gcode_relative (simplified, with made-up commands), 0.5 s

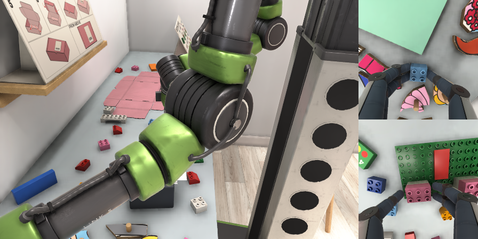R 274 -146 794, -2 2 -100, -31 95 2, 57, tips 0 -38 145, 12 36 146, -12 36 146. L 405 543 770, 0 0 -100, 90 44 0, 29, tips 0 24 145, 12 -23 146, -12 -23 147. Base. Camera 103 622 1281, 15 -85 -50, -98 -20 3

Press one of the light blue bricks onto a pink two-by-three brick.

T1 G91 G1 X7.6 Y-1.5 Z24.5 A-0.5 B-0.8 C-0.3 S46.9
T1 M100 (thumb) 0.0 3.9 1.5
T1 M100 (index) 0.0 -4.0 1.0
T1 M100 (middle) 0.0 -4.0 1.0
T2 G91 G1 X0.0 Y0.0 Z0.0 A0.0 B0.0 C0.0 S12.4
T2 M100 (thumb) 0.0 -9.1 -3.3
T2 M100 (index) 0.0 7.1 -2.6
T2 M100 (middle) 0.0 7.7 -2.5
